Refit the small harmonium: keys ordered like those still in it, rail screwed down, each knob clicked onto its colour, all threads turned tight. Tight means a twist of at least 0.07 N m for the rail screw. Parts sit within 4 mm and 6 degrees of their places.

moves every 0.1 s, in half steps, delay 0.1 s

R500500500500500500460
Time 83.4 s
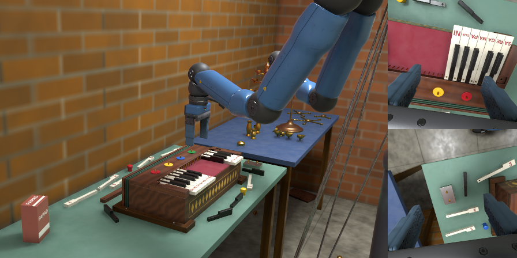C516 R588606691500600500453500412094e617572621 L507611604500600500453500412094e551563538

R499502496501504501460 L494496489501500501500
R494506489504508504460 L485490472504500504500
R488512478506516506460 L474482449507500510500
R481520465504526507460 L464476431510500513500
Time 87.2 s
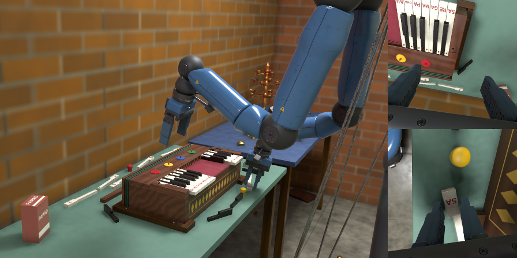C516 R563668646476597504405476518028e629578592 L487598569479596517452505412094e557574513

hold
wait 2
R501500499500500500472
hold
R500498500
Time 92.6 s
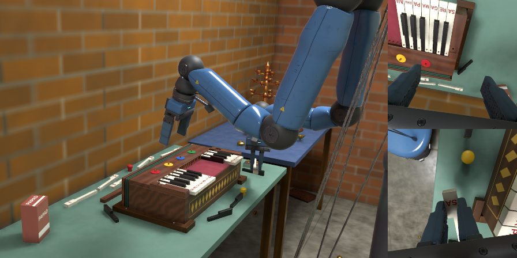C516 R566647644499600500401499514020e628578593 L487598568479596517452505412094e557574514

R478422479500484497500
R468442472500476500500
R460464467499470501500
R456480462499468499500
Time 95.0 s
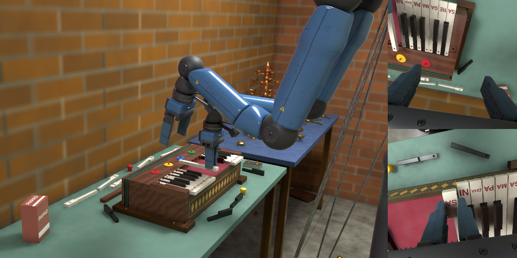C516 R520633603500600499453499412020e600573595 L487598569479596517452505412094e557574513

hold
R500506500501500499500
R500514500501502499500
R499518499
R500518500
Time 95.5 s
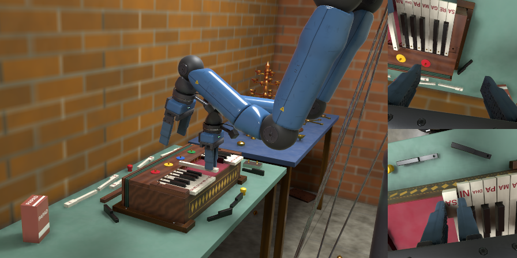C516 R520635603501600500452500412020e599572595 L487598568479596517452505412094e557574513

R500516500
R500514500
R499510499499500499500
R499506499497500494500
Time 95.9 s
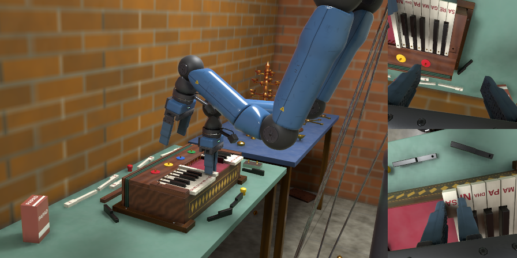C516 R520639603501600500452500412020e599572595 L487598569479596517452505412094e557574513

R500504500
R500502500
hold
hold
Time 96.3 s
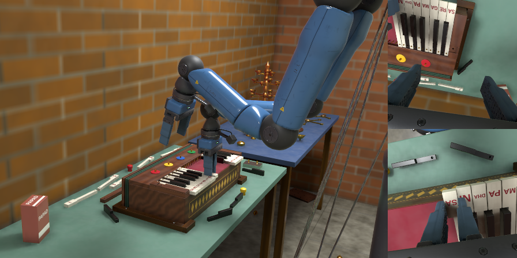C516 R520640603503600498452500412020e597572595 L487598569479596517452505412094e557574513

R500500500500500500510
R500500500500500500504
hold
hold
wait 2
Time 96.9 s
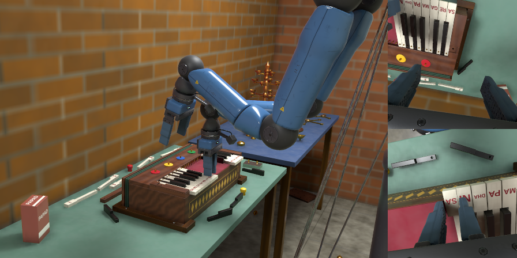C516 R520640603503600498452500412024e597572595 L487598568479596517452505412094e557574513

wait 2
R501488499
R501476499
R503470497500494500500
R506470494500488500494
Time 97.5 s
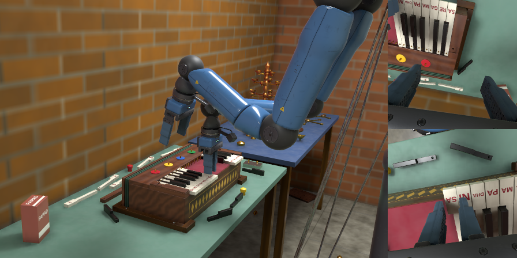C516 R520637602503600498452500412024e597572595 L487598569479596517452505412094e557574513

R508480486501478501500
R511492480503470503500
R512500479503466503500
R514502477503464503500
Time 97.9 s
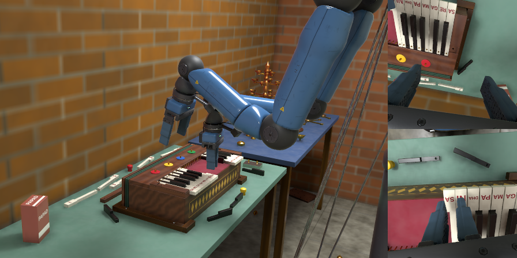C516 R522633600502600500467501406018e600573594 L487598569479596517452505412094e557574513

R514502477503462503500
R514502477503462503500
R512504476504462501500
R512504476504464501500
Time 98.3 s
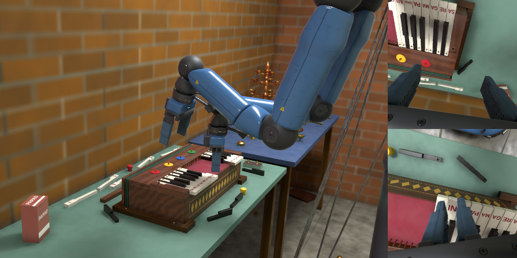C516 R524633595500600502491502400018e605574592 L487598568479596517452505412094e557574513

R514506477503464503500
R514514477504462501500
R512530476504462501500
R514546477503464500500
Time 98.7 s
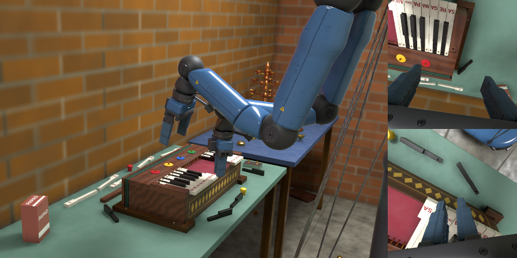C516 R527635589497600506524506403018e609575591 L487598568479596517452505412094e557574514

R514560477503464500500
R512566479504466501500
R511560483504472501500
R507546487503480500500
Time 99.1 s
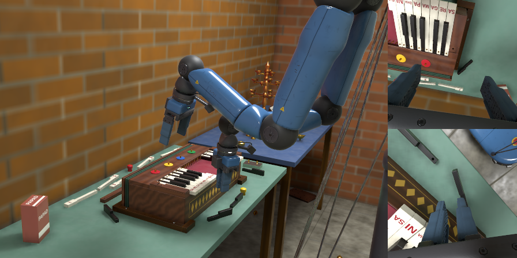C516 R530648584495600507550509414018e611576590 L487598569479596517452505412094e557574514

R504530493501490501500
R501516499
R500506500500500500500
R500502500
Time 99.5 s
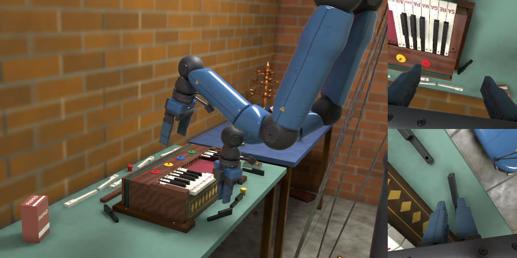C516 R531656582494599509558511419018e611576589 L487598568479596517452505412094e557574513

hold
hold
R500510500
R501522499
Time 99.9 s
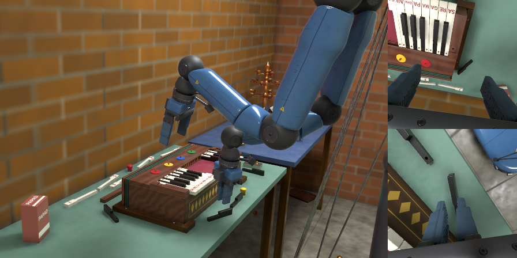C516 R531656582494599509558510419018e611576589 L487598568479596517452505412094e557574513

R500528500
R500530500
R500528500
R501520499
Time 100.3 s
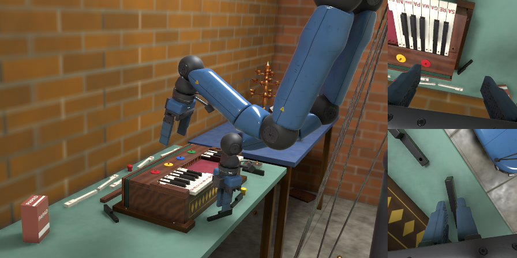C516 R531663582494599509558510419018e608575589 L487598568479596517452505412094e557574513

R500512500
R500506500
R500502500
hold
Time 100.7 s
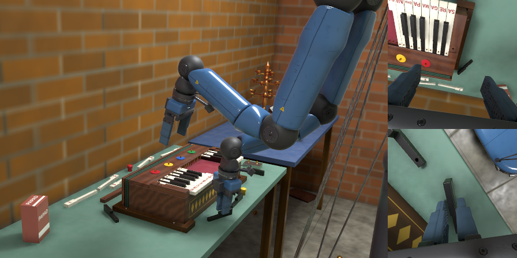C516 R531666582494599509558510419018e607575589 L487598568479596517452505412094e557574513

hold
R500500500500500500482
hold
hold
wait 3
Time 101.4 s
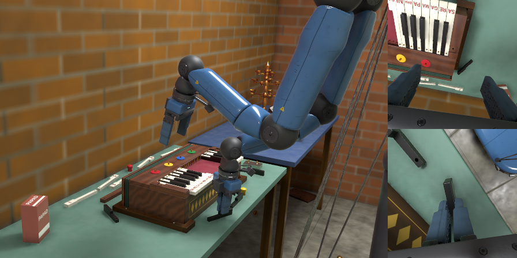C516 R531666582494599509558510419011e607575589 L487598568479596517452505412094e557574513

R501500499
R508500491
R512500484
R510500487
R503500494500500500510
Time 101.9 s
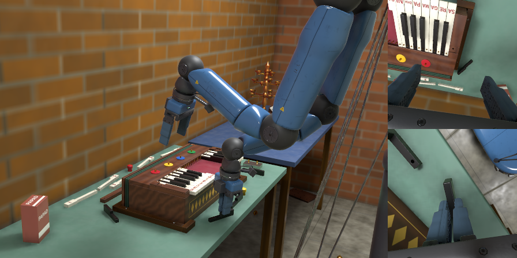C516 R533666581494599509558511419010e608575588 L487598569479596517452505412094e557574513

R501500499500500500508
hold
hold
R500498500
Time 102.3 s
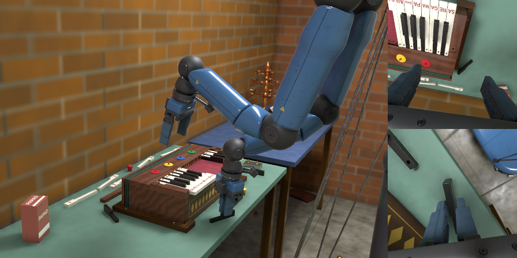C516 R533666580494599509558511419020e609575588 L487598568479596517452505412094e557574513

R500490500
R500484500499500499500
R500482500490500493500
R500484500483500489500
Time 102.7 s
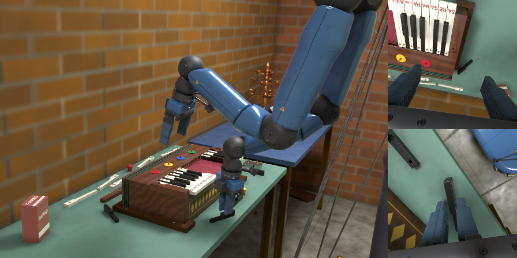C516 R533664580494600508558510419018e609575588 L487598568479596517452505412094e557574513

R500490500489500492500
hold
hold
hold
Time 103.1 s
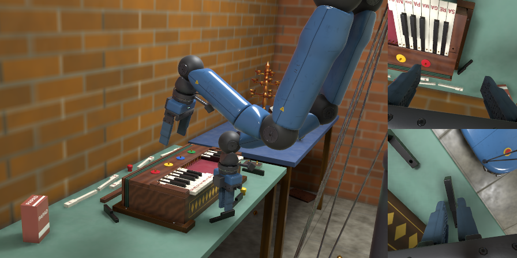C516 R533662580500600500558500419018e608575589 L487598569479596517452505412094e557574513

R500510500
R500520500
R501518501499500499500
R501512501
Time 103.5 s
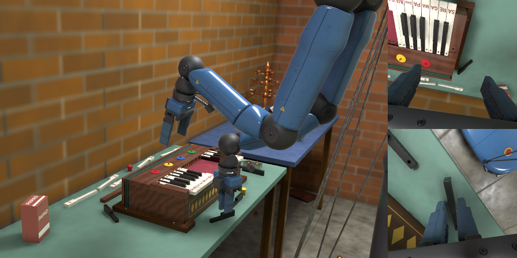C516 R533664580500600500558500419018e606575589 L487598568479596517452505412094e557574513

hold
hold
hold
hold
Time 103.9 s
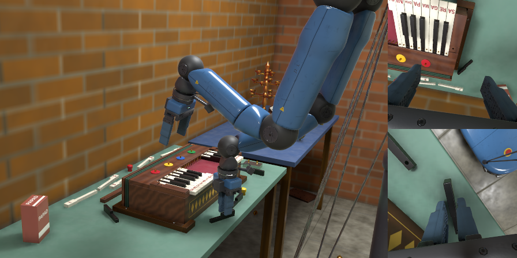C516 R533666580500600500558499419018e606574589 L487598569479596517452505412094e557574513

R500500500500500500482
hold
hold
hold
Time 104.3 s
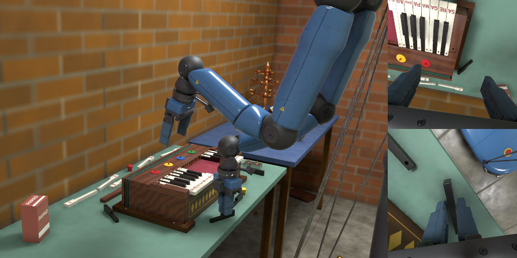C516 R533666580500600500558499419015e606574589 L487598568479596517452505412094e557574513

hold
hold
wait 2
R500480500
R500458500
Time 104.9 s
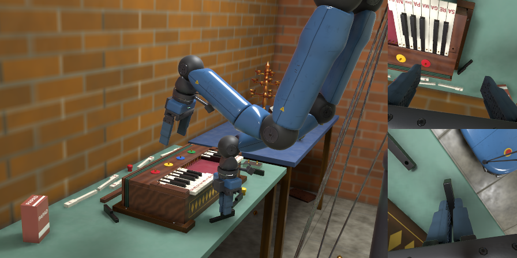C516 R533666580500600500558500419010e606574589 L487598568479596517452505412094e557574513

R500436500
R499420501500502500500
R499410504500504500500
R496404507500506500500
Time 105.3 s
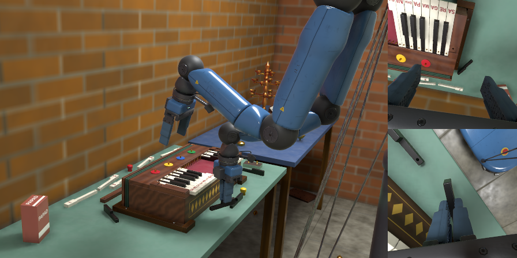C516 R533652580500600500558500418010e610576590 L487598569479596517452505412094e557574514

R492410511501512499500
R486422517501518499500
R479444524500524500500
R475466529499530499500
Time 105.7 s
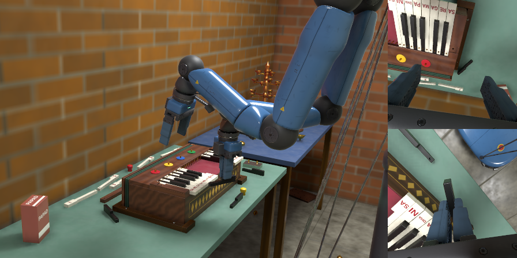C516 R531632583500600500550500413010e611576590 L487598568479596517452505412094e557574513

R472482532499534499500
R472492534501536499500
R471496536503536500500
R472498534501536501500
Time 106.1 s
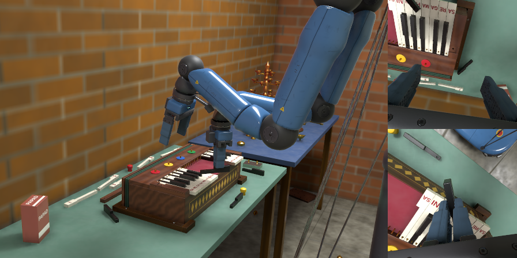C516 R525627590501600500527499404010e605574592 L487598569479596517452505412094e557574513

R472498534500534500500
R472498534500534500500
R472500534500536500500
R472500534500536500500
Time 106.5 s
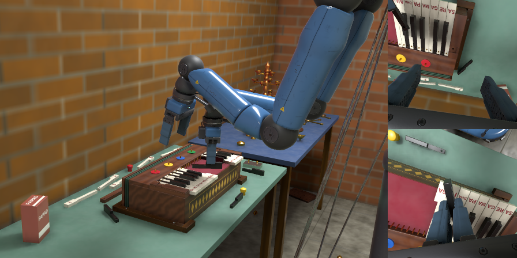C516 R519627598501600500499500400010e598572594 L487598568479596517452505412094e557574513

R472500534501534501500
R472500534501534501500
R474498533500534500500
R475500531500532500500
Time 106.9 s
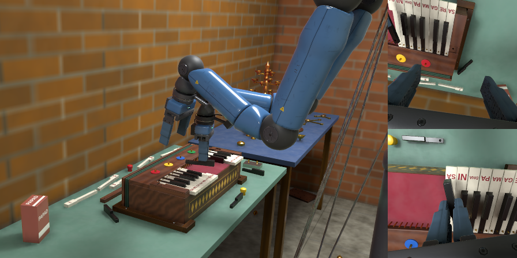C516 R513627606500600500472500404010e592569596 L487598569479596517452505412094e557574513

R481506526500526500500
R486512517500518500500
R493514507501510501500
R497512503
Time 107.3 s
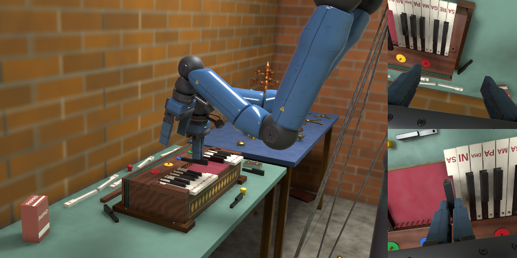C516 R508629611501600500453500411010e587567599 L487598569479596517452505412094e557574513

R500508500
hold
hold
R501506499
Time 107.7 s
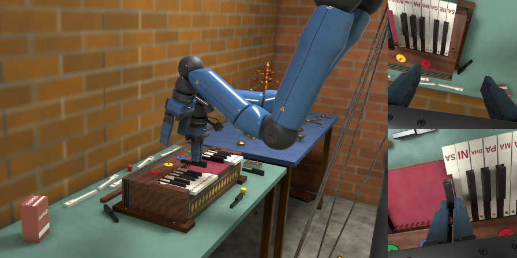C516 R508631612500600500452500412010e586567599 L487598568479596517452505412094e557574513

R501512499497500500500
R500516500
R500518500
R501518501
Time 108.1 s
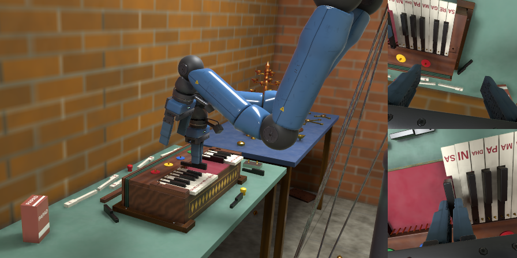C516 R508633612500600499452499412010e586566599 L487598569479596517452505412094e557574513

R500514500
R500512500
R501512499
R500508500
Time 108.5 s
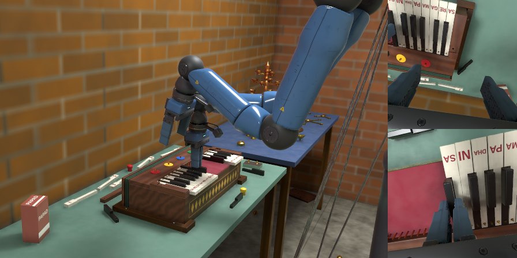C516 R508636612500600499452499412010e586566599 L487598569479596517452505412094e557574513

R500504500
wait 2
R501500499500500500510
R501500499500500500504
hold
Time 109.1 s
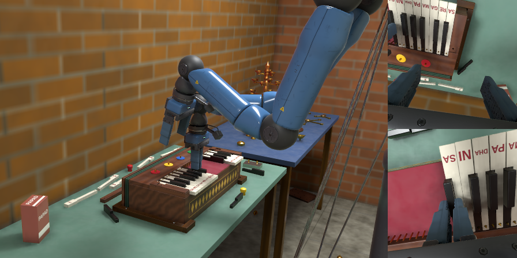C516 R508638612500600499452499412010e585566599 L487598569479596517452505412094e557574513

hold
hold
hold
R500490500
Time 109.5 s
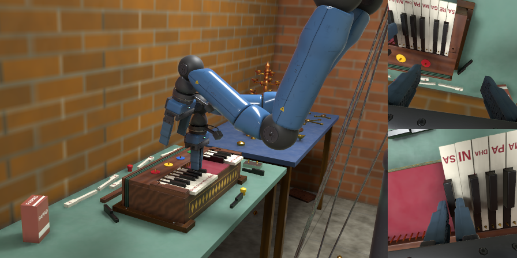C516 R508638611500600499452499412014e586566599 L487598568479596517452505412094e557574513

R501480501
R501470501
R500464500
R500464500
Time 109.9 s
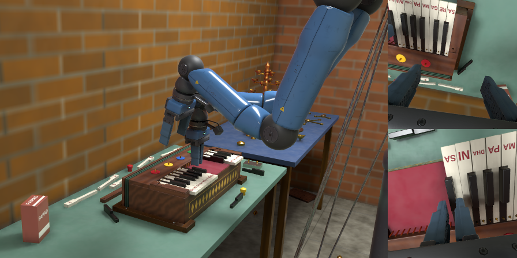C516 R508633612500600499452499412014e586566599 L487598569479596517452505412094e557574513

R500470500
R500484500
hold
hold
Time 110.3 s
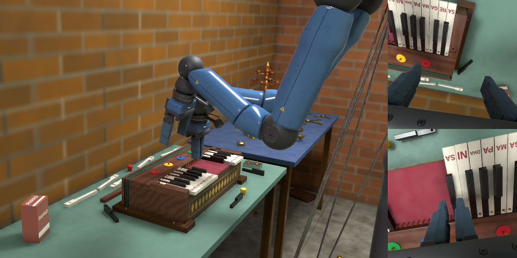C516 R508628612500600499452499412014e587567599 L487598568479596517452505412094e557574513

R500498500 B501498501
B505491505
B512480511
B518470517
R499504510 L499502513499500501500 B523462521
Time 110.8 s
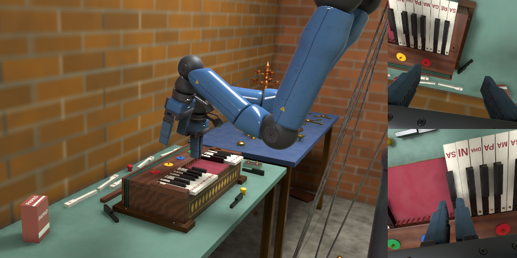C516 R506628613500600500454500411014e585567603 L487598569479596517454505412094e558574517

L499502513 B527456524
B531451527
B533448530
B533447531
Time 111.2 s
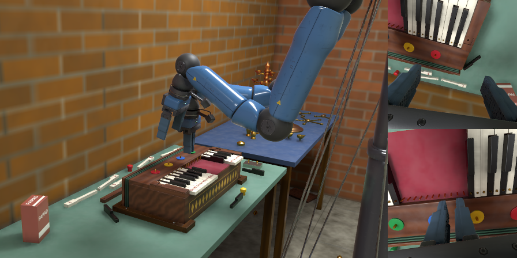C516 R499628628500600499460499408014e579567623 L483598584477596515460505408094e558574535

B532448530
B531450528
B528455526
B524461523
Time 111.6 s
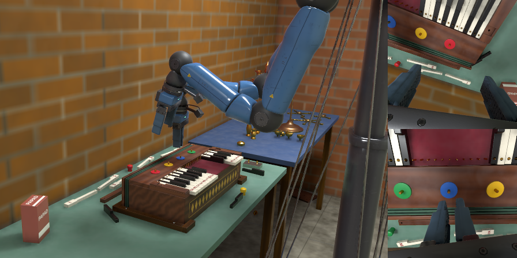C516 R488628644500600499469499405014e568567646 L476598598475596513469505405094e556574556

B519468519
B514477513
B508487508
hold
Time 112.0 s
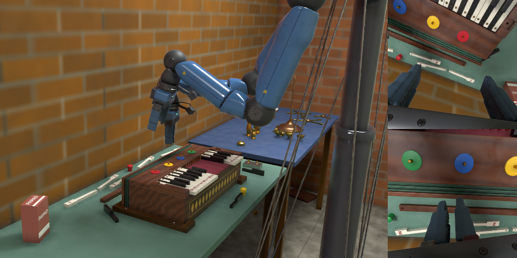C516 R481629654501600499475499403014e561567660 L471598607475596511475504403094e553574570

hold
hold
hold
hold
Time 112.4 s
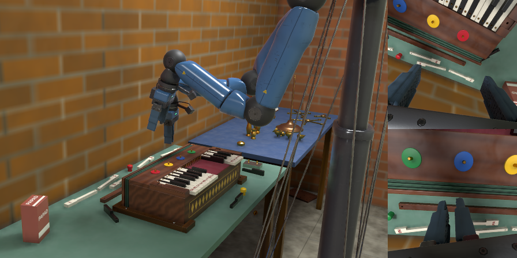C516 R481628653501600499475499403014e560567661 L471598606475596511475505403094e553574570

hold
R514502517500492500513 L489488492499500504500 B500500500
R530502529500482500500 L474476475500500508500
R547504540500474500500 L464462460502498513500
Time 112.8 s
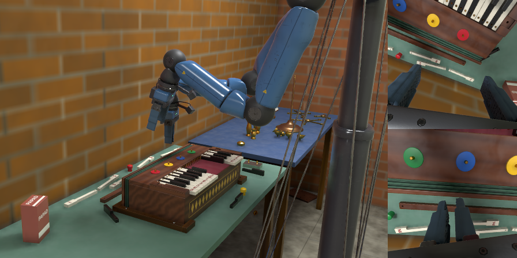C516 R482628655501600499478499402014e561567661 L470597606473596511475504403094e553574570

R559506551500468500500 L455452451500498517500
R565508560500464500500 L450448451500500520500
R562508563500462500500 L451452455499500518500
R562508563500462500500 L460460464499498516500
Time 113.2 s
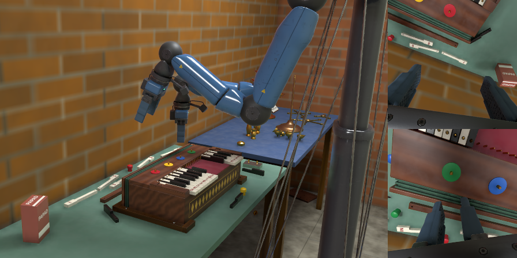C516 R494630665500600499501499400027e574573665 L461588596462592512475502403094e549573569

R562508563501464501500 L471472472500498511500
R563508561503464500500 L486484483
R565508560501464499500
R565512560500464500500
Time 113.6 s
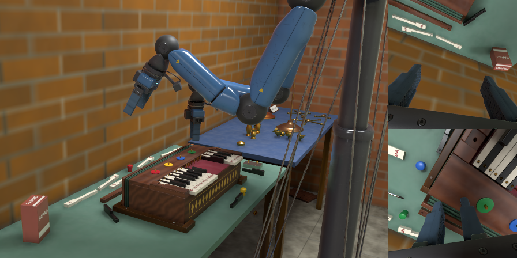C516 R508631680500600499530499405027e587576667 L454581590455588511476500403094e546572567

R563518561500462500500
R563526561501462499500
R563536561503462500500
R563542561501462501500
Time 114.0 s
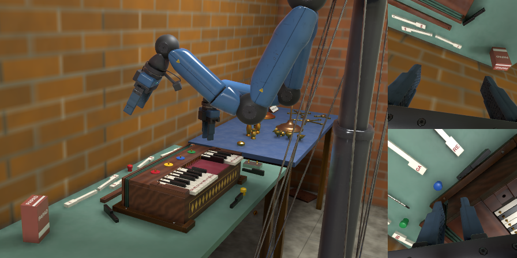C516 R522636693500600499556499417027e597577667 L454581590455588511476500403094e546572567

R563544561500464500500 L500500500
R562546560501464499500
R562546560503462500500
R562546560503462500500
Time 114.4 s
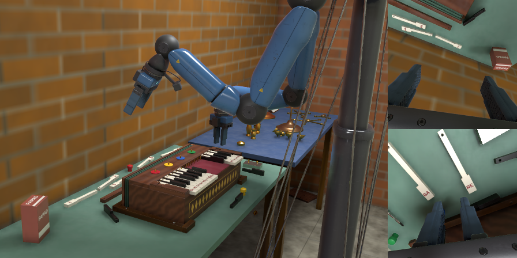C516 R536645707500600499577499436027e603578664 L454581590455588511476500403094e546572567

R559544557503466500500
R547540546501472499500
R534534533501480499500
R517522520501490501500
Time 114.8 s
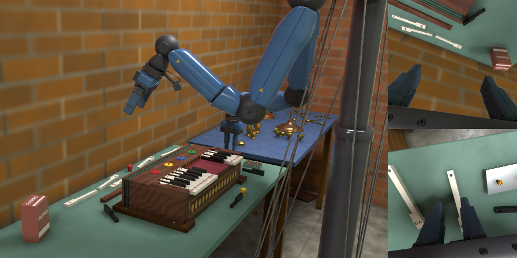C516 R549655718500600499591499458027e604578664 L454581590455588511476500403094e546572567

R504512507500496500500
R499506501
hold
hold
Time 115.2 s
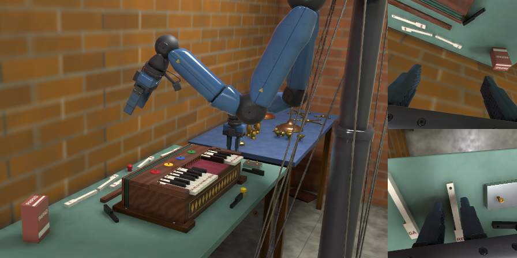C516 R552659721500600499593500462027e603578665 L454581590455588511476500403094e546572567

hold
R501516499
R501534499501500501500
R501536499
